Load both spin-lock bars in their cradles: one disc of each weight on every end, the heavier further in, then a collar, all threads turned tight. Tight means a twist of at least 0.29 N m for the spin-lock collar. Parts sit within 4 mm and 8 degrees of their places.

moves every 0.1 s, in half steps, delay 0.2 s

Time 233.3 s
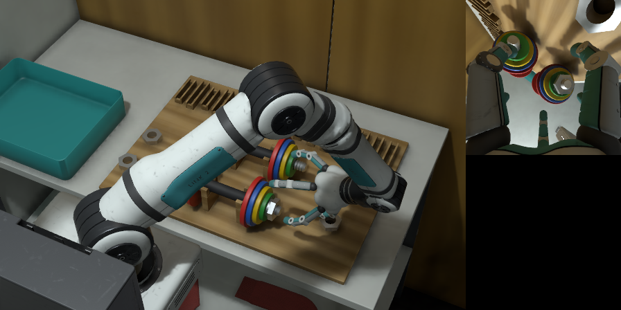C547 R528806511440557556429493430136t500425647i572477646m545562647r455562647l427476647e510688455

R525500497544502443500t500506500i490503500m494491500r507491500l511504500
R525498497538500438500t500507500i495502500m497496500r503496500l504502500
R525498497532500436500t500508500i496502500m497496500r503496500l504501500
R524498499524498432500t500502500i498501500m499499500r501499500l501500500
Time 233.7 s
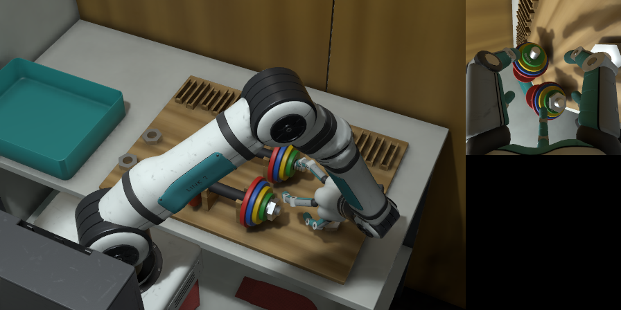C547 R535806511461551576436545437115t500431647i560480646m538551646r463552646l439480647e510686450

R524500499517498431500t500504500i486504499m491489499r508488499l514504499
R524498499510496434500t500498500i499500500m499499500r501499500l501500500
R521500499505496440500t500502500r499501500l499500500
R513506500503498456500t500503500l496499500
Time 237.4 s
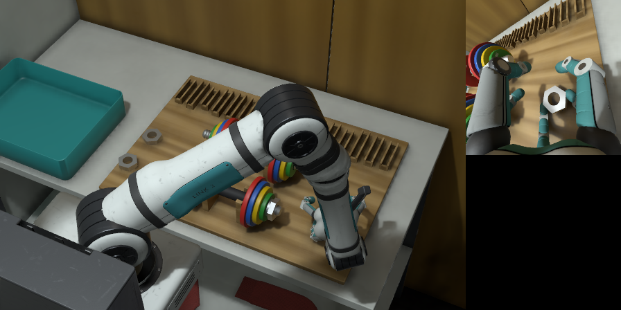C547 R546821510500550586499586450084t500454647i543486646m530543647r471543647l457486646e515693448

R502494517501516537500m493495499r507494499
R502496523501522550500m492494498r508494498
R503496525500526557500m492493498r508493498
R503496528500528560500m491493498r508494498
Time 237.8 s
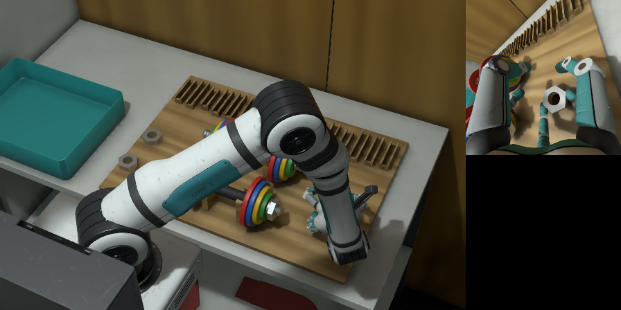C547 R546819513497549587477584452082t500454647i543486646m530541647r471541647l457486646e514692449

R503496528499526561500r508494498
R503496528496526562500m490495498r509495498
R503498528496526562500m489495498
R501498527496528562500r509496499
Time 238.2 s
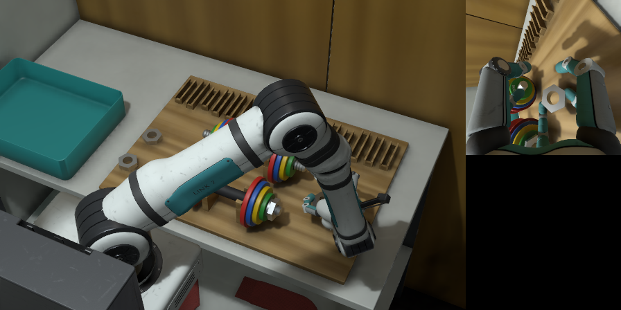C547 R547819518494548588438567459078t500454647i543486646m530538647r471538647l457486646e515694453

R504496527495528563500m488496498
R503496528494526562500r510497499
R503498528494524562500m488497498
R503498528492524561500m487497498
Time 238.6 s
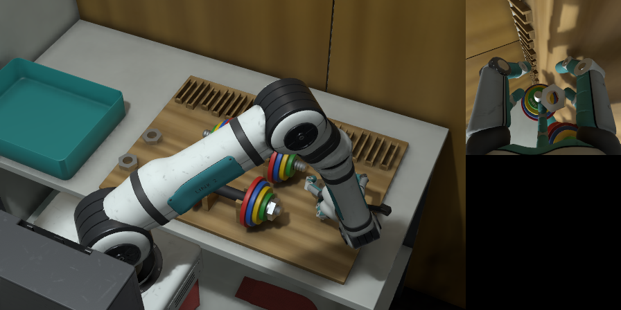C547 R548818525489546588408529474077t500454647i543486646m529537647r471536647l457486646e515696456

R501496524493522553500r511498498
R499496520495520545500m486497498
R493500515494512529500r512498498
R487502510497506513500
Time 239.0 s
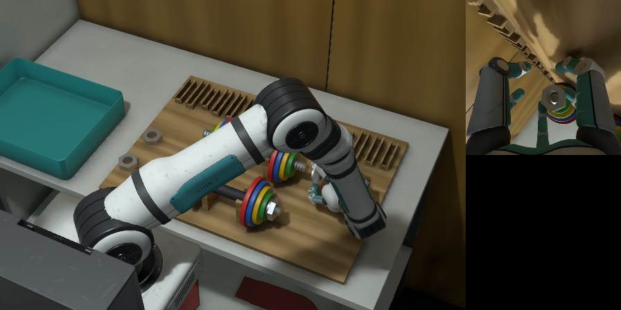C547 R549818531484545588402481492076t500454647i543486646m529536647r471536647l457486646e515699459

R485502509m485498497r512499498
R488500506502500501500r513499498
R492498501
R496498499500500500500m484498497
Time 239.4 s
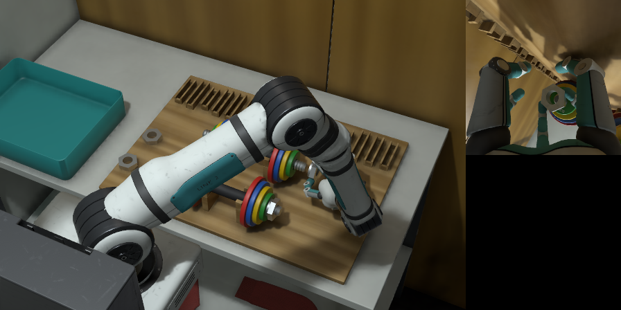C547 R547819534484545588404471497076t500454647i543486646m529536647r471536647l457486646e515700461

hold
Rm484499497r514500498
Rm483499497
hold
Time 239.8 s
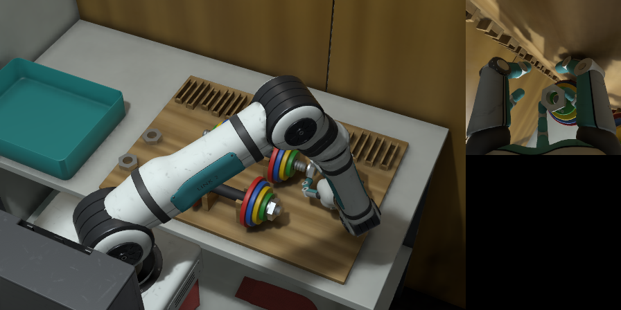C547 R546819534484544588404471497076t500454647i543486646m529536647r471536647l457486646e515700462

Rm483499497r515500497
R493496499m483499497
R486496501r516499497
R483496502m482499497
